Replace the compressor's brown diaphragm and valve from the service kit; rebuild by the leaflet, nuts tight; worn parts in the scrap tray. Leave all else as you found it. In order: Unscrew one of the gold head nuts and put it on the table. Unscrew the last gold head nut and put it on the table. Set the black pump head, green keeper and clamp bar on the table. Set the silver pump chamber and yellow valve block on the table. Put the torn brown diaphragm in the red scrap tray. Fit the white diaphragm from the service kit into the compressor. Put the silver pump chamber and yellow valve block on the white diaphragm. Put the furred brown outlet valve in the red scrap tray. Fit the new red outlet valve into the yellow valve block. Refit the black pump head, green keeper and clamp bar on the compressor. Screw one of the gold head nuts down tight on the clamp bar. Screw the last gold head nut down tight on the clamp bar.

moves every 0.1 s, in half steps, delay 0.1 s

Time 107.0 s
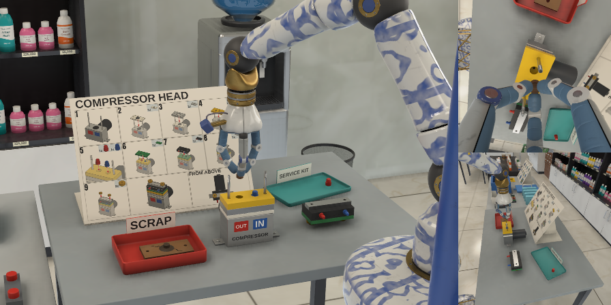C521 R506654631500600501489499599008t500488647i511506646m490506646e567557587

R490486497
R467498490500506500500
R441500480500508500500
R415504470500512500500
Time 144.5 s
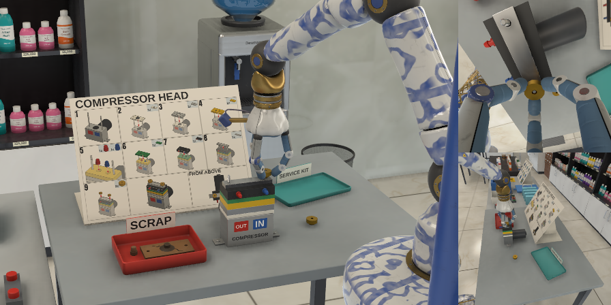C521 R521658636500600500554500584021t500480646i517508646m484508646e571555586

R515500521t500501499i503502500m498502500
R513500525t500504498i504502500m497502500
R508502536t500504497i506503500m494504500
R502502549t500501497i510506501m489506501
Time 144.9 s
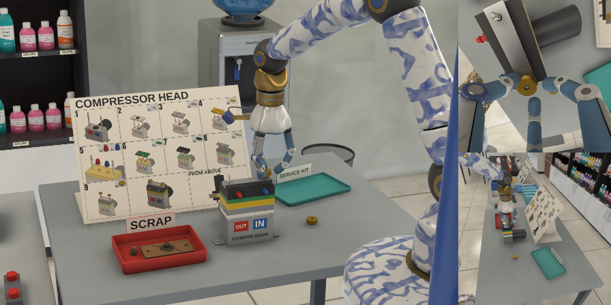C521 R522658639500600500554500584034t500466649i519510646m482510646e571556588

R507504552t500499496i514508501m486509501
R517504547t500500496i513508501m486508501
R529500528t500501496i509506500
R531500507
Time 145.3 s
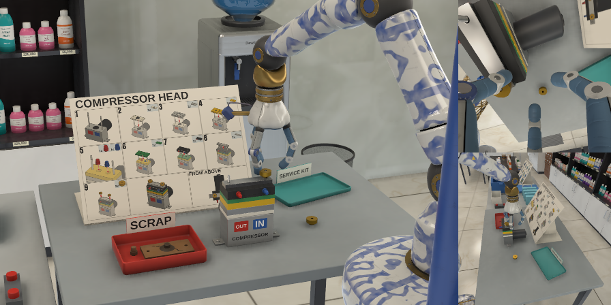C521 R523658648500600500555500584058t500460646i531517647m470518647e570558592

R531500488
R526500474t500497501
R517500463
R505502456t500494503
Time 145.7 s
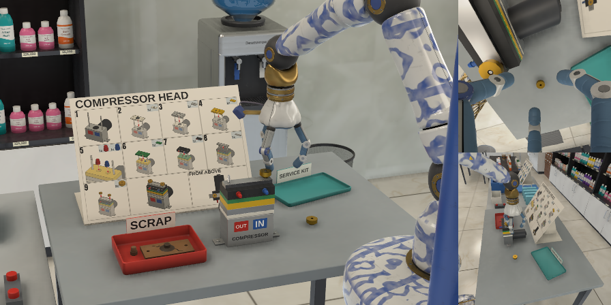C521 R529658647500600500555500584062t500463644i535520647m465520647e573556591

R489502461t500492503
R475500472t500489503
R469500491t500491502
R471500508t500494501
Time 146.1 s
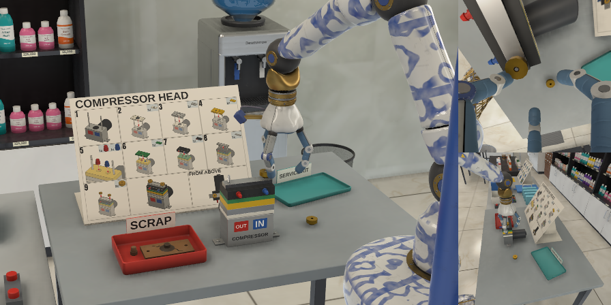C521 R528658640500600500554500584065t500459646i535520647m465520647e574554587

R477500522t500500501
R483500535t500504500
R497500539t500506499
R512502537t500508499
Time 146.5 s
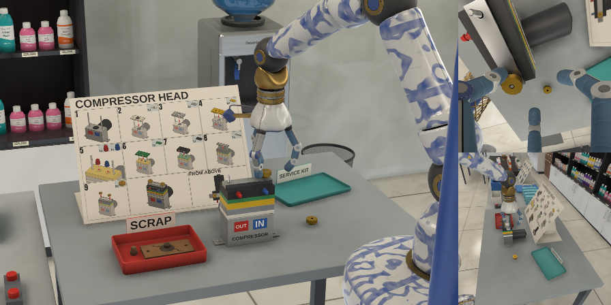C521 R522658644500600500554500584070t500452648i535520647m465520647e570557590

R524500526t500510499
R533500510t500511499
R534500489
R529500473
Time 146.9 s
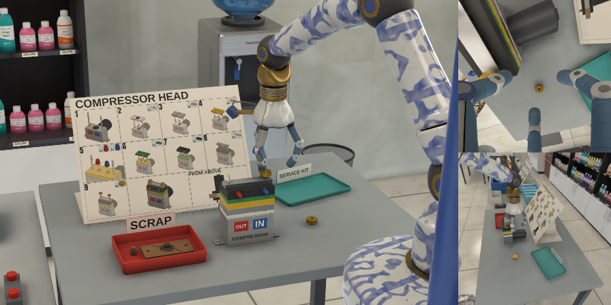C521 R525658649500600500555500584064t500462646i535520647m465520647e571558592

R515500465t500498500
R504500459t500495500
R490500464t500493501
R477500472t500490502
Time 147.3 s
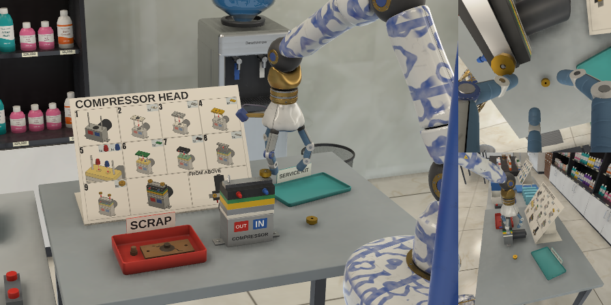C521 R530658642500600500554500584060t500467645i535520647m465520647e574554587

R467502490t500490502
R468500509t500492501
R474500525t500496500
R483500537
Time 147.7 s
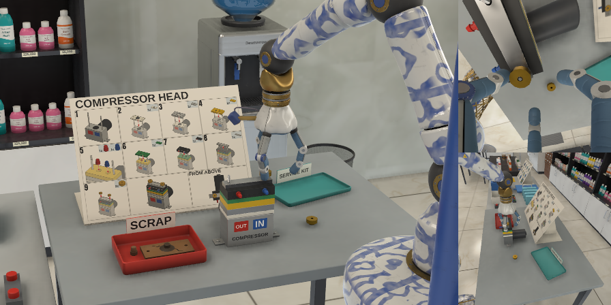C521 R524658641500600500554500584068t500455647i535520647m465520647e571556589

R499500539t500502500
R510500536t500506500
R524500526t500508500
R532500512t500511499
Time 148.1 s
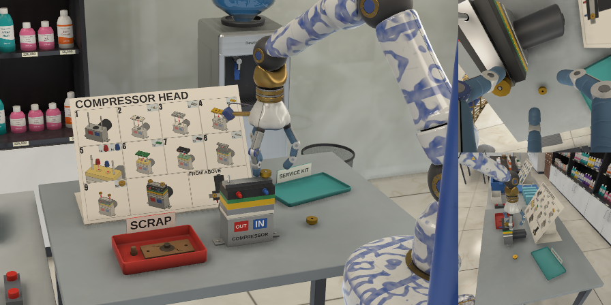C521 R523658648500600500554500584071t500451647i535520647m465520647e570559592

R536500490t500510499
R536502471t500507499
R520500460
R504502457t500497500
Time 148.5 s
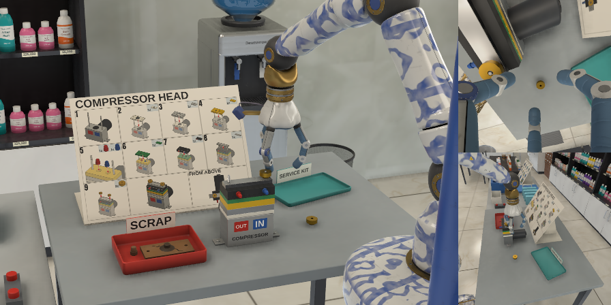C521 R529658647500600500555500584061t500465646i535520647m465520647e573556591

R488500463t500495501
R477500472t500491502
R467500490t500489502
R466500509t500489502
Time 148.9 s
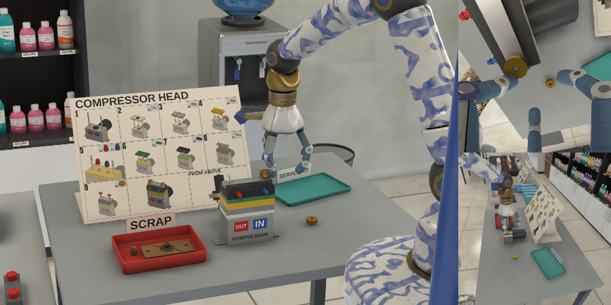C521 R528658640500600500554500584061t500466645i535520647m465520647e574554587

R474502525
R483502537t500499500
R499500539t500502500
R510500536t500506499
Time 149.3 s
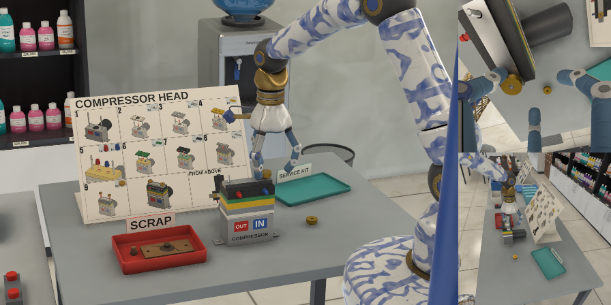C521 R522659644500600500554500584070t500452647i535520647m465520647e570557590

R524500526t500508499
R532500512t500510499
R534498489t500509499
R532498470t500505500
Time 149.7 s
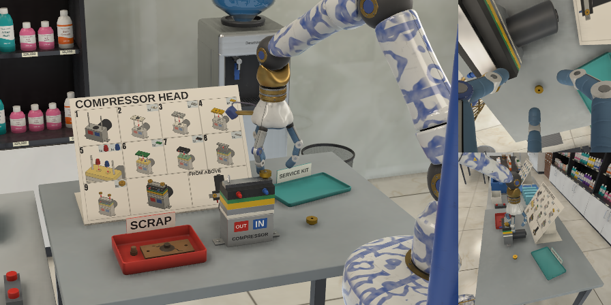C521 R525659650500600500555500584066t500458646i535520647m465520647e570558593

R518500460
R504502457t500496501
R490500464t500494501
R479500471t500490501
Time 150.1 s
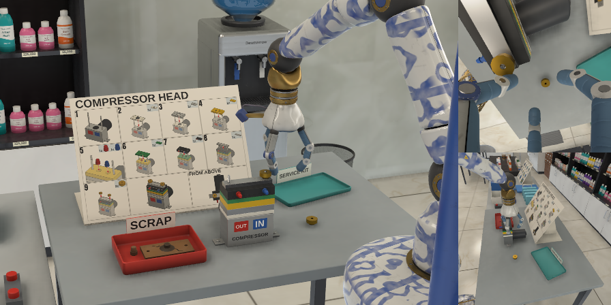C521 R530659642500600500554500584059t500468645i535520647m465520647e574554587

R480500484t500489502
Rt500489501
Rt500494501
R501500498t500498500
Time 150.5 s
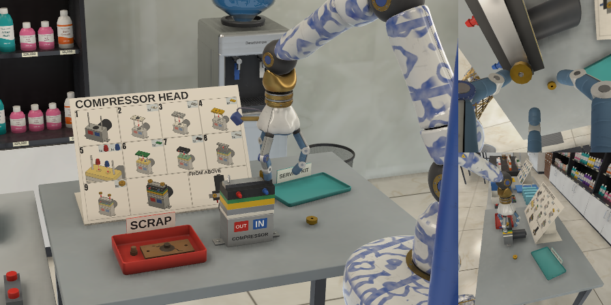C521 R527659640500600500554500584067t500456647i535520647m465520647e573555587

R498500499t500502500
R488500505t500504500
R478500512
R478500525
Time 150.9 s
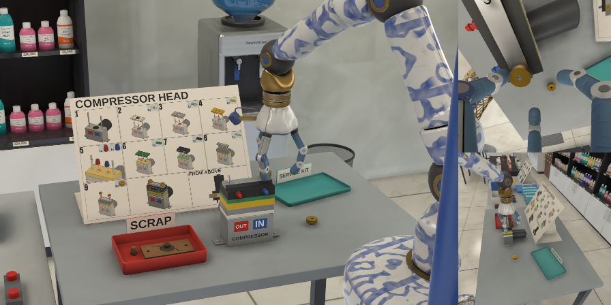C521 R525659640500600500554500584067t500457647i535520647m465520647e572555587

R485500537
R498500541t500505499
R511500539
R525500526t500509499
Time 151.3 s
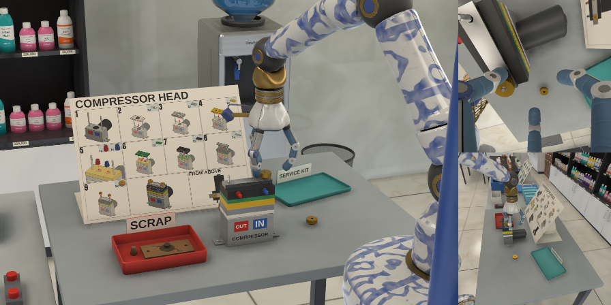C521 R522659646500600500554500584069t500453647i535520647m465520647e569558591

R534500512t500509499
R534500489t500506499
R529500473
R517500465t500498500
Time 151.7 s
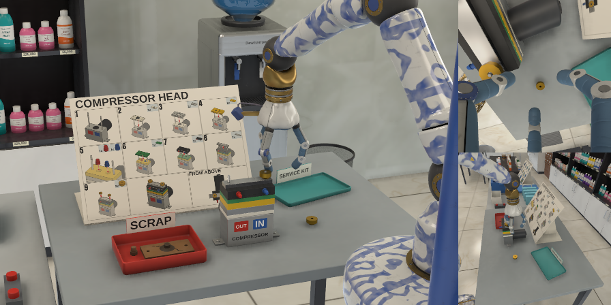C521 R528659648500600500554500584062t500465646i535520647m465520647e571557592

R503500461t500494501
R488500463t500492502
R477500472t500490502
R469500491t500489502
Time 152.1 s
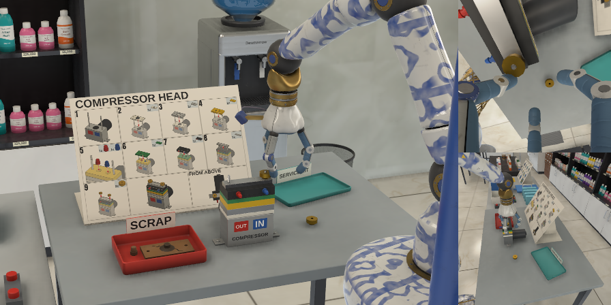C521 R529659640500600500554500584062t500464646i535520647m465520647e574554587

R468500509t500493501
R475500526
R481500528
R484500489t500502500
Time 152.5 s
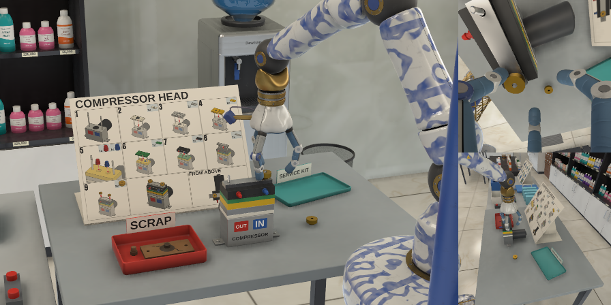C521 R523659643500600500554500584069t500453647i535520647m465520647e570556589

R486500448t500504499
R490498449t500504499
R496498478t500504500
Rt500502500
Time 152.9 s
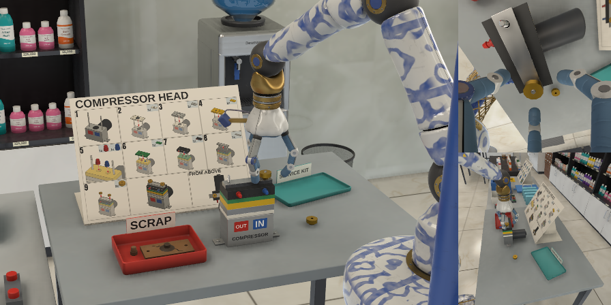C521 R520659636500600500554499584066t500458647i535520647m465520647e570555586

hold
Rt500503500i498499500m503498500
Rt500508500i493496500m508496500
R500500500500492500500t500512500i490494500m511494500
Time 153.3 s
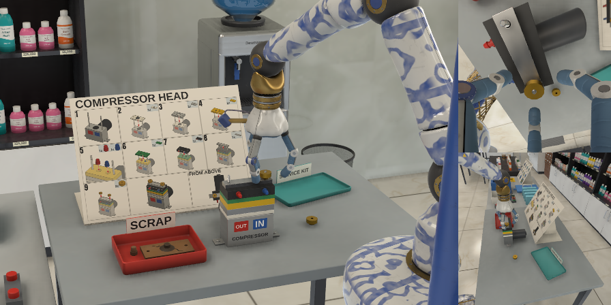C521 R520659636500600500554500584064t500460647i535520647m466519647e570555586

R500500500500452500500t500512500i490494500m511494500
R500498500500408500500t500506500i491495500m505497500e516500517
R502498501501386498500t500505500i496498500m504498500
R502500501499382498500t500502499i498499499m503498499
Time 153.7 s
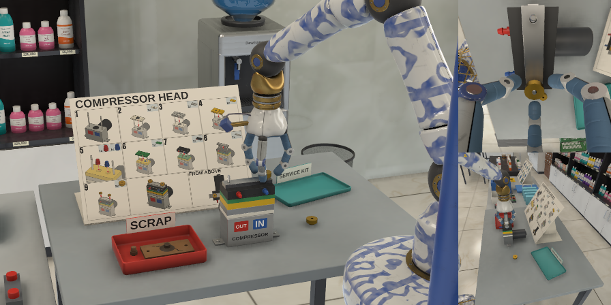C521 R520658636500600500513500599039t500472647i524514647m477514647e572555587

R500500500499380498500t500507498i494497498m509495497
R499500502498380499500t500502499i498499499m503498499
R500500500498382499500t500506498i492496497m507496497
R500500500500382500500t500498501i502501501m496502501
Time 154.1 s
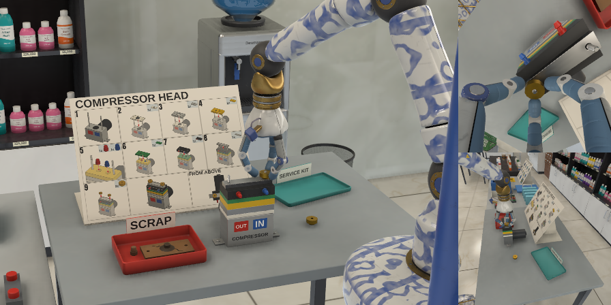C521 R520659636500600500433500574029t500477645i520512645m482510645e575555591

R500500500500380500500
R502500501501380498500i504502502m495503502
R501500502501380498500
R499500502499382498500
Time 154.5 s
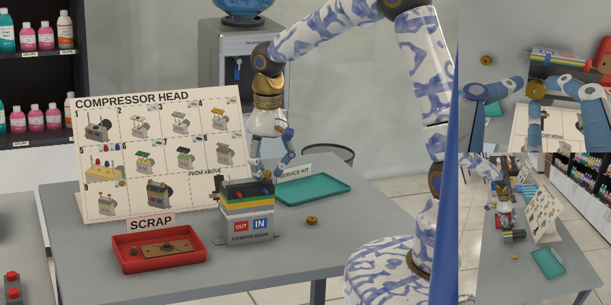C521 R520659636500600501401500486034t500475646i522512646m479512646e579556595

R500498500499382498500
R500500500498380499500e522510525
R500500500500380500500
R500500500500380500500
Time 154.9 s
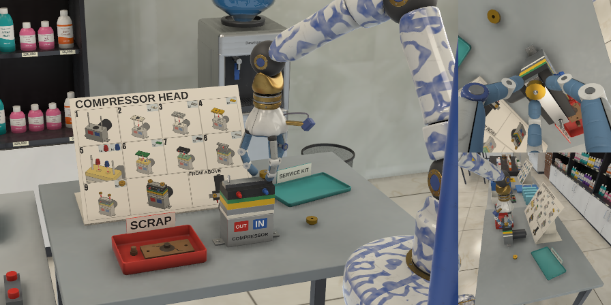C521 R520659636500600500438500422034t500475646i522513646m478513647e582558598

R500500500501382498500
R500500500501382498500
R502500501501380498500
R502500501498388499500e524518532
